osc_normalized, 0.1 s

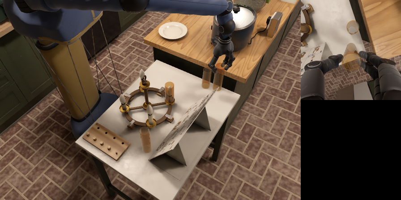R 960 86 233, 1 0 -100, 55 84 1, 43, tips 0 -33 176, 15 32 178, -15 32 178. Base. Camera 1180 -999 1255, -34 54 -77, 88 46 -7

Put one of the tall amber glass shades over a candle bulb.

[-0.102, -0.108, 0.088, 0.005, 0.002, 0.031, 0.63, 0.000, 0.000, 0.000, 0.000, 0.000, 0.000, 0.000, 0.000, 0.000, 0.000, 0.001, 0.002]
